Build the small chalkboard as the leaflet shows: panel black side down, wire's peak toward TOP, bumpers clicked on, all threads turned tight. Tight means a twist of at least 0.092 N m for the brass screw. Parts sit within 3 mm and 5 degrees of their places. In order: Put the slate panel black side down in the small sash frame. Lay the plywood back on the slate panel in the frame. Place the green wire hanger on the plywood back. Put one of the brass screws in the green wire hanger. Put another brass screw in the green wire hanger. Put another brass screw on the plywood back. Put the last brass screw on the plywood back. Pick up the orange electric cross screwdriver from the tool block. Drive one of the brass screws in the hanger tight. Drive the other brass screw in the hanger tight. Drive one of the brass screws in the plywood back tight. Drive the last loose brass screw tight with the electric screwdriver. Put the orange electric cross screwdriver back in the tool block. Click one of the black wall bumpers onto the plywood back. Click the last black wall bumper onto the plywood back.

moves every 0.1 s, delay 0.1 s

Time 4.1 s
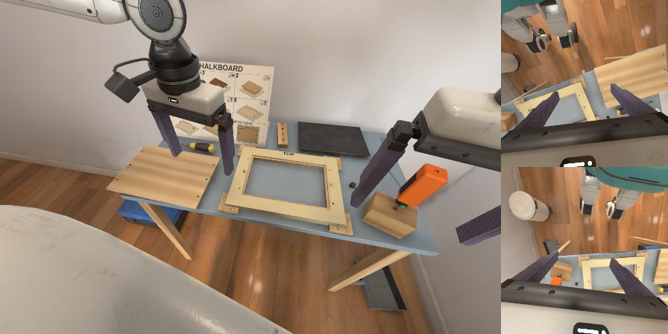C548 R553561280500600500409500542128e612504234 L469575321500600500409500542128e399490301 E524548

hold
B499500505
B496500519
L499500500 B492500536
B488499551
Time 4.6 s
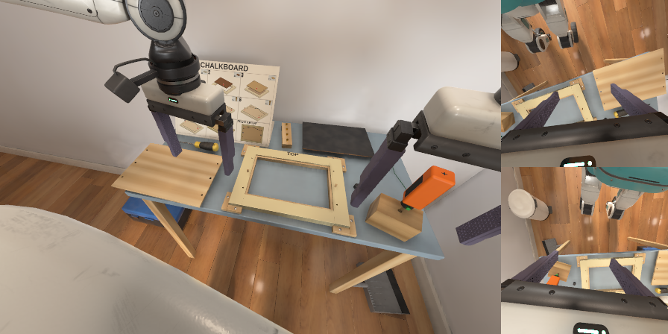C548 R553561280500600500409500542128e612504234 L469575321500600500409500542128e399490300 E524548

R498500500 B486499561
R499500500 L499500499 B486499565
B487499561
L500500500 B489500552
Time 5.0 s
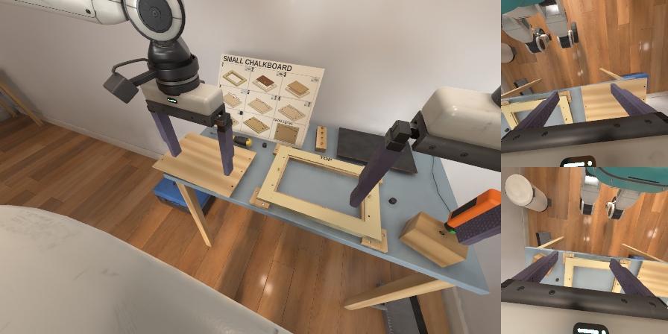C548 R553561280500600500409500542128e612504234 L469575321500600500409500542128e399491300 E524548

B492500539
R501500500 B495500522
L502500501
hold
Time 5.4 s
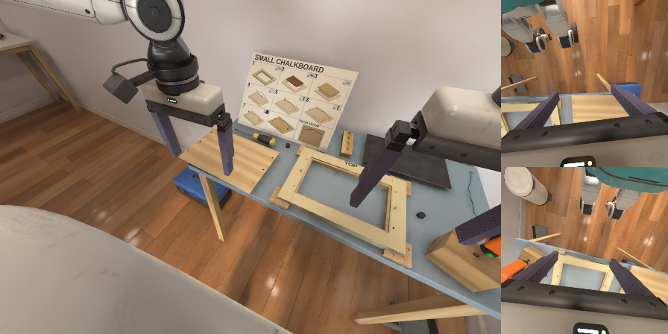C548 R553561280500600500409500542128e612504234 L469575322500600500409500542128e399490301 E524548

R501500500
hold
hold
hold
hold
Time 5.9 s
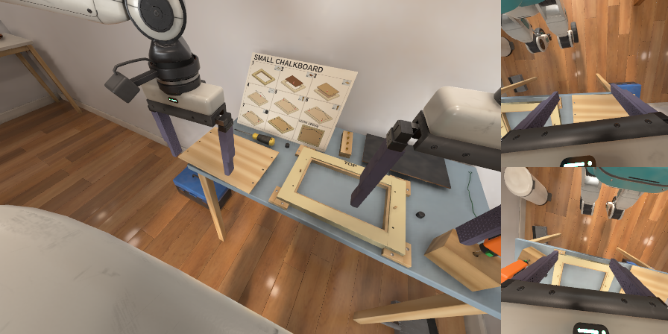C548 R553561280500600500409500542128e612504234 L469575322500600500409500542128e399490301 E524548

R501502502501505504500
R501504505502511508500
R503507507502517513500
R503508510503522517500
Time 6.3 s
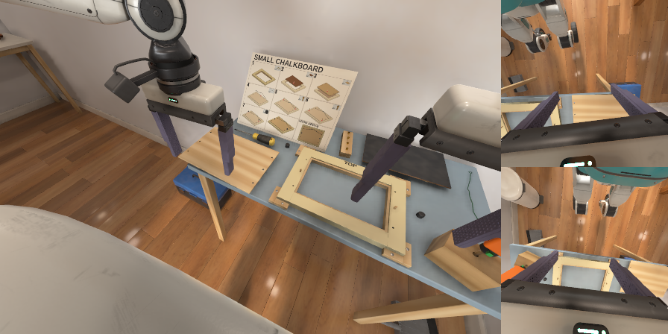C548 R554563282489599503417489555128e616508230 L469575322500600500409500542128e399490301 E524548

R504507512503525520500
R505506513503527521460
R506506514502527522460
R505506514501527522460e512520464
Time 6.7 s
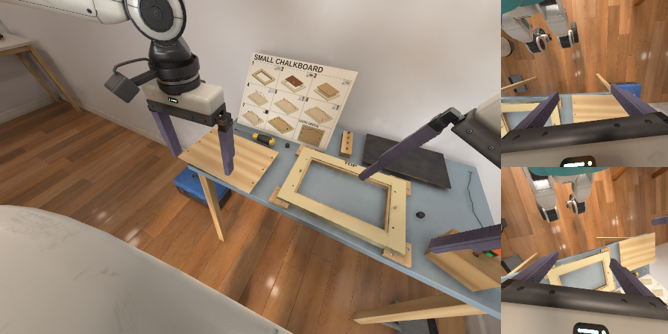C548 R556566288463591517452465580127e623519216 L469575322500600500409500542128e399490301 E524548

R505506514500526523460e509518464
R506506514499526524460
R506506515499525524473
R507506515499525524500
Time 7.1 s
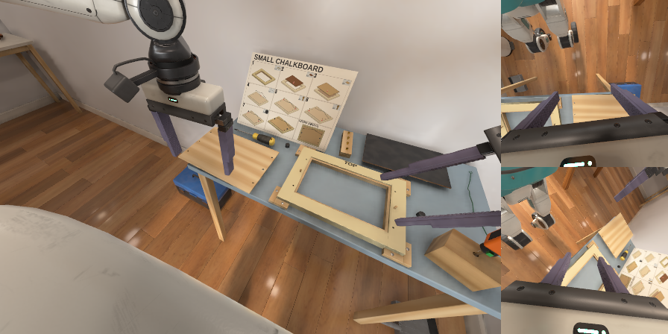C548 R559568294443574535501457590060e626527201 L469574322500600500409500542128e399490301 E524548

R508505515498525525500
R509505516498525525500
R510506517498524525500
R511506517497524525500
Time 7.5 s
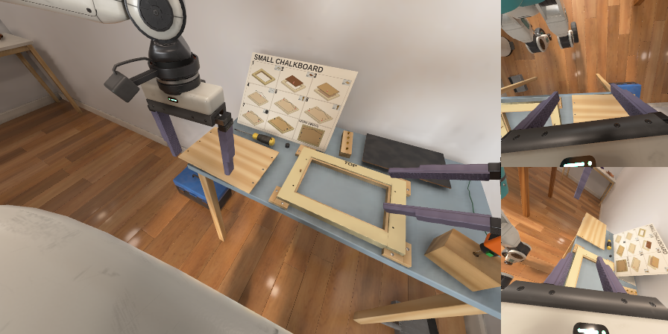C548 R562571301436552557548470582060e626533190 L469574322500600500409500542128e399490301 E524548

R513506518497525525500
R515506518498526524500
R517506519498526524500
R518507520498525523500
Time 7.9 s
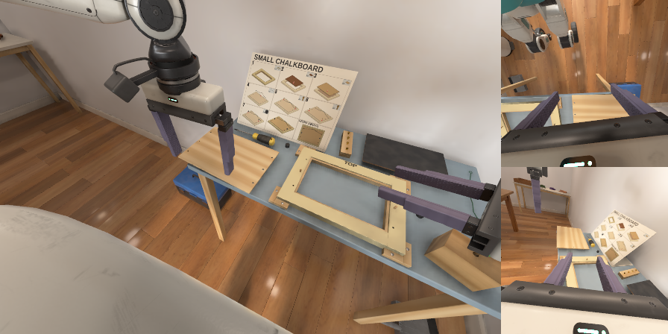C548 R569574309446532578582497557060e625537185 L469574322500600500409500542128e399490301 E524548

R517507518498523521500
R516507516498521518500
R516508516498521518500e498522503
R518510517498524520500e496529506
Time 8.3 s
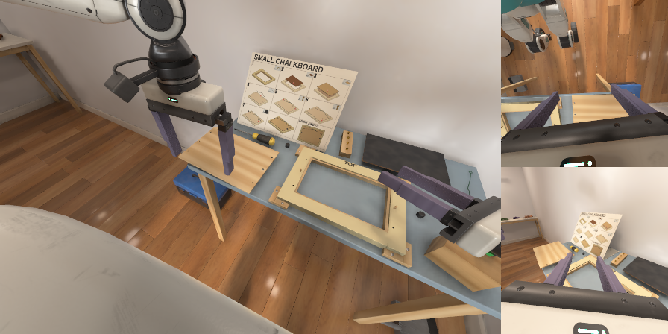C548 R576577316467522592593525528060e624544186 L469574322500600500409500542128e399490301 E524548

R521513518497526522500e495531511
R523513520496527522500
R524514520495527522500
R524516521495527523500
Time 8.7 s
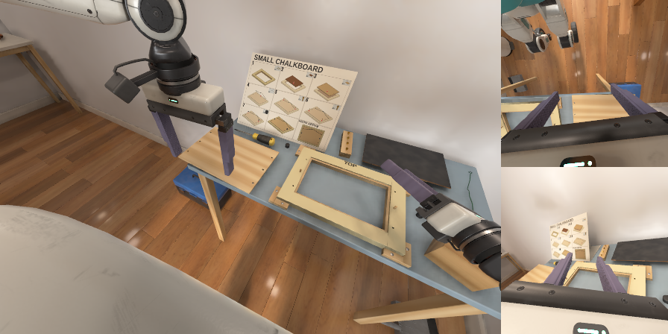C548 R586583324498521598582556490060e622556193 L469575322500600500409500542128e399490301 E524548

R526519522494527523500
R528521524493526523500
R531524526493525523500
R533526530492524524500
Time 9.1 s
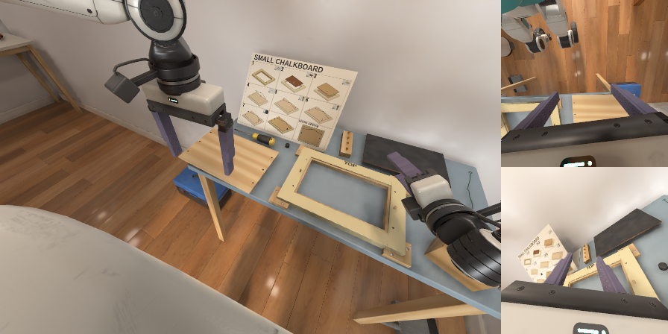C548 R598592335525534590547577457060e618567208 L469575322500600500409500542128e399490301 E524548

R534530533491523525500
R534531535491523525500
R534532535492522525500
R531529533493520524500
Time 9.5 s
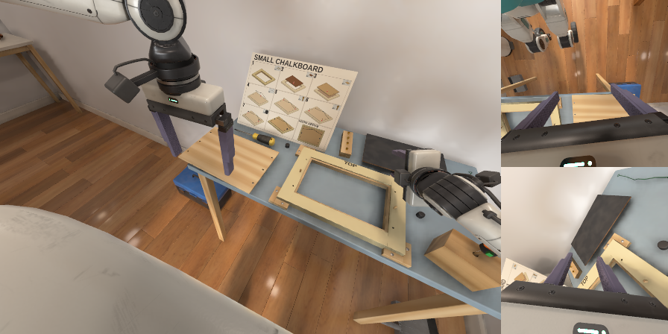C548 R613606350536557574498579439060e610571228 L469575322500600500409500542128e399490301 E524548

R525525527494517521500
R518519520496512515500
R512515515498508509500
R509512512
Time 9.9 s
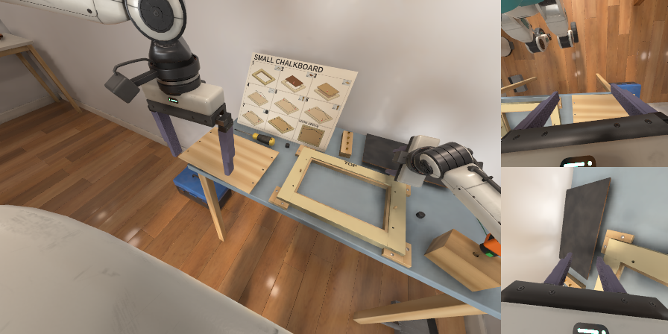C548 R621615359533571562467571437060e603569242 L469575322500600500409500542128e399490301 E524548

R507509509
R504506505
R501502502
R501501501500500500500
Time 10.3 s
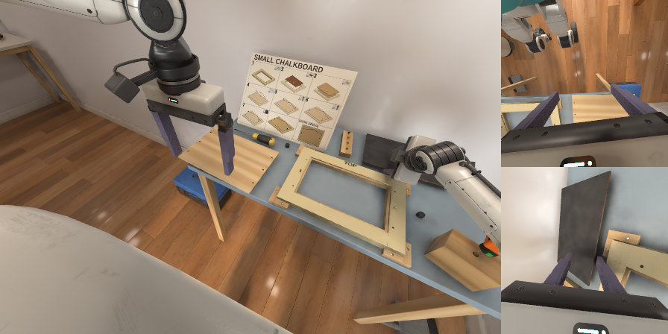C548 R622618362533571562467571438060e600569244 L469575322500600500409500542128e399490301 E524548

hold
hold
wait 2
R502503503
R504507506
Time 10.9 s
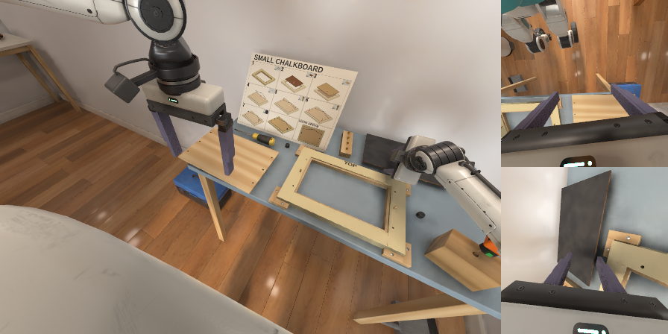C548 R623618362533571562467571438060e600569245 L469575322500600500409500542128e399490301 E524548

R504508508
R503507507
R503504506
R503501505501499499500
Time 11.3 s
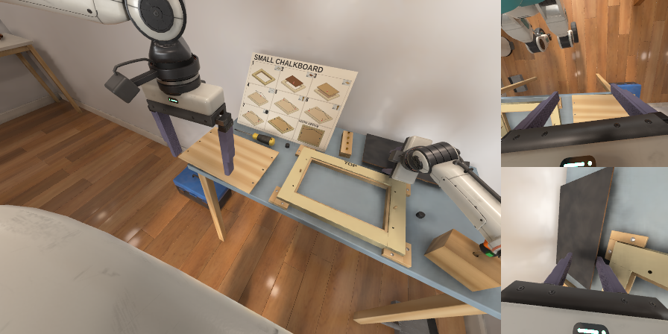C548 R624622365533571562466570437060e597569248 L469575322500600500409500542128e399490301 E524548

R503498504506500497500
R503497502512500494500
R501496501514500492500
R500495502515500492500
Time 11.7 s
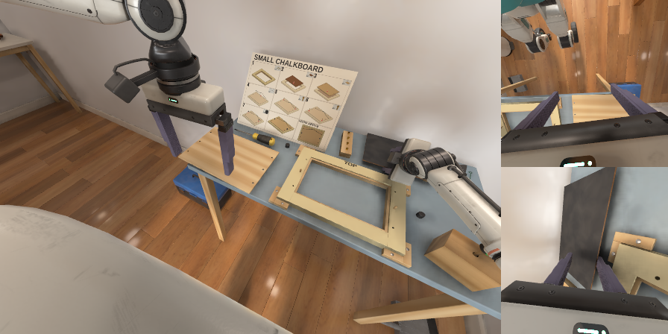C548 R625621366537561570472579446060e598573243 L469575322500600500409500542128e399490301 E524548

R500490502515500493500
R500486501513500494500
R501489500508500496500
R500496500503500498500
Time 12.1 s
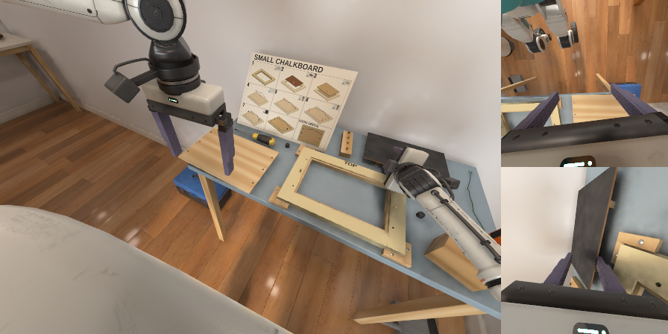C548 R625617367542542580480591463060e597579238 L469575322500600500409500542128e399490301 E524548

hold
R500500500500500500460
R500500500500500500460
R500500500500500500460
hold
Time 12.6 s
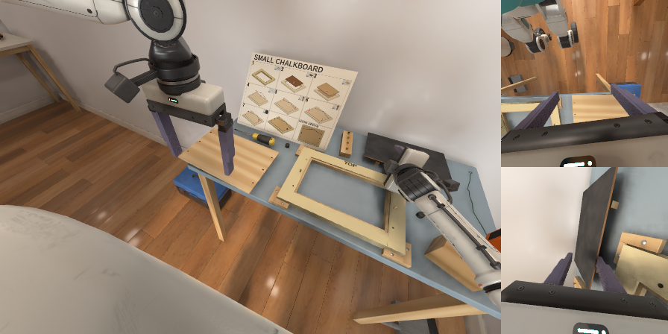C548 R625616367543541581481591464060e597580238 L469575322500600500409500542128e399490301 E524548

R500500500500500500460
R500500500500500500470
hold
hold
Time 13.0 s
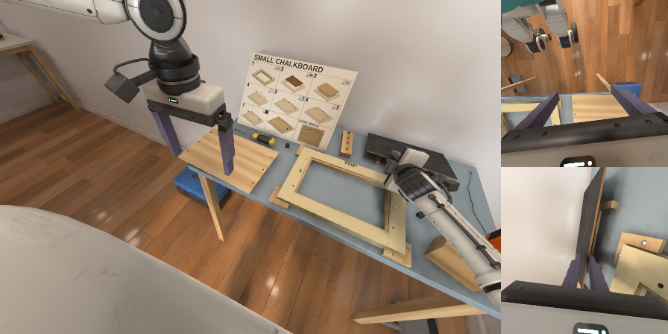C548 R625616367543541581481591464012e597580238 L469575322500600500409500542128e399490301 E524548

hold
hold
R500501499
R500496499501500498500
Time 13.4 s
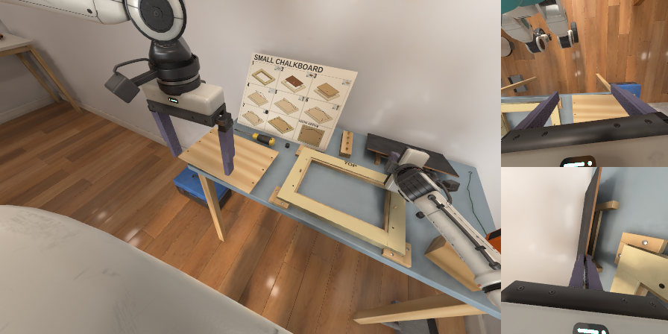C548 R626616367543540581481592465005e597580238 L469575322500600500409500542128e399490301 E524548

R500490499503500497500
R499485498503500498500
R498481497502500499500
R498479497
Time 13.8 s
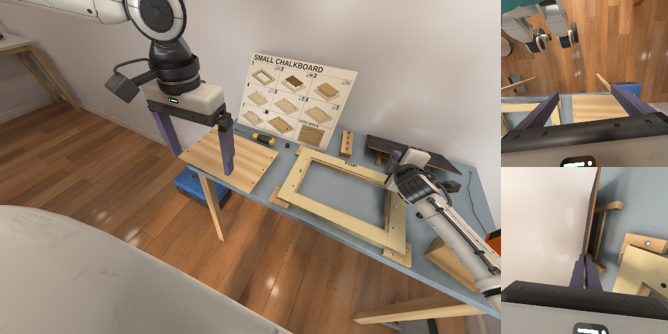C548 R625611366544536582483593468004e598581235 L469575322500600500409500542128e399490301 E524548

R499481497
R500488498
R500494500501499499500
hold
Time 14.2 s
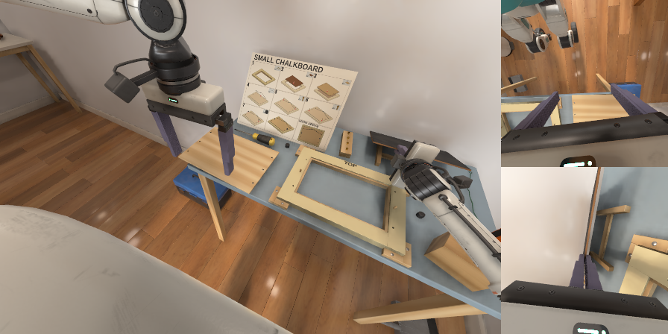C548 R625605365544535583483594469004e600579234 L469575322500600500409500542128e399490301 E524548

R500499500501500499500
hold
hold
R496489496499498494500e508494497
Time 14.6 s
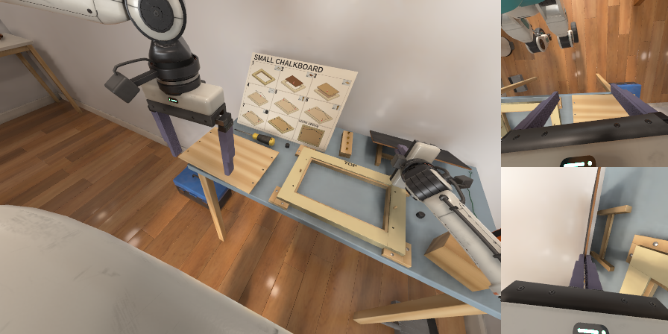C548 R625605365544535583484594469004e600580234 L469575322500600500409500542128e399490301 E524548

R492479491496496488500e514490493
R486475483492494482500
R480477477489492476500
R479480475488491472500
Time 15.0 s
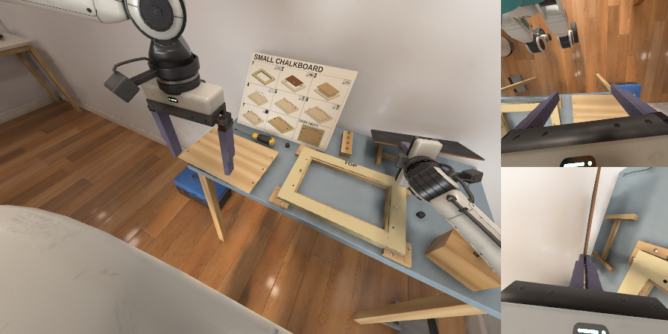C548 R620597360545533583505592460004e607575230 L469574322500600500409500542128e399490301 E524548

R480485476487490470500
R481489478486490469500
R482492479485490468500
R483495481485490468500
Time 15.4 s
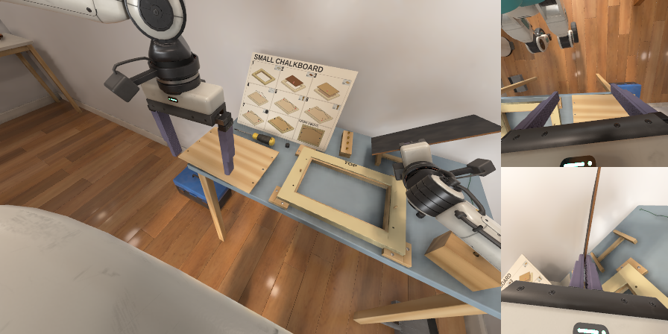C548 R611591349547530583549569447004e612569225 L469574322500600500409500542128e399490301 E524548

R484496482485490469500
R484497483485491469500
R485498484485491469500
R485499484485491469500
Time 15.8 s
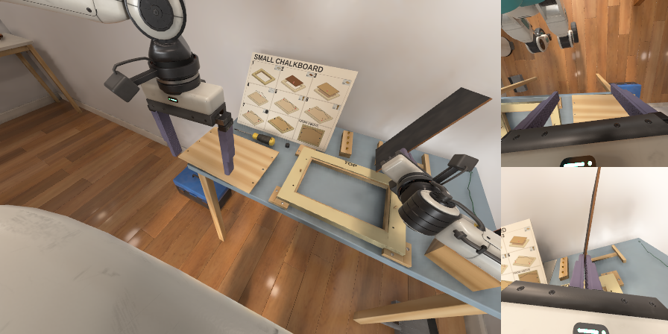C548 R604590342549527583579525445004e615565225 L469574322500600500409500542128e399490301 E524548

R485501484485491470500e504488503
R485501484485492469500
R486502484485492469500
R484504484485492470500
